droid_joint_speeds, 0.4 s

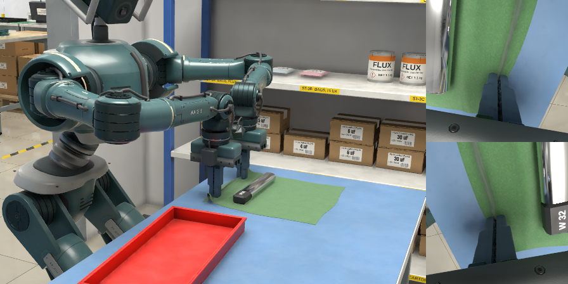R joints 90 31 -94 111 89 -86 -8, 397 -77 13, 0 2 -100, 100 -3 0, 2. L joints 91 30 -95 110 90 -86 -13, 402 80 13, 0 1 -100, -100 3 0, 2. Torso joints 263. Base. Camera 944 -1285 490, -40 88 -26, 91 42 2

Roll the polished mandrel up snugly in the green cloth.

[0.09, 0.00, 0.09, -0.06, 0.12, -0.10, -0.08, 0.96, 0.08, 0.01, 0.08, -0.04, 0.10, -0.09, -0.05, 0.96, 0.001, 0.000, 0.000, 0.000]
